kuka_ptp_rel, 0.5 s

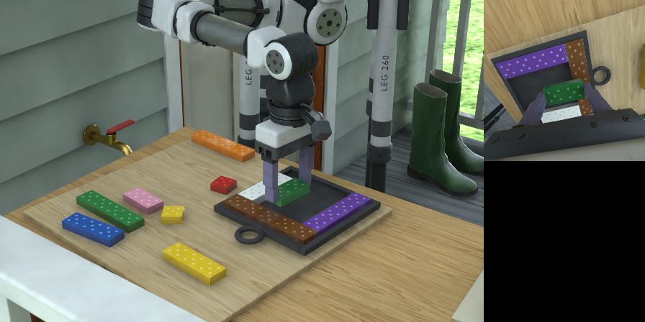R joints 55 102 -87 106 -78 89 -1, 726 -10 78, 1 0 -100, 79 -61 1, 70. Torso joints 518. Camera 1885 86 720, -88 -13 -46, -14 99 -1

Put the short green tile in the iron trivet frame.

PTP_REL {A1 -3.61, A2 -0.37, A3 -0.81, A4 4.64, A5 -0.80, A6 -1.25, A7 6.29}
GRIP(59.5)
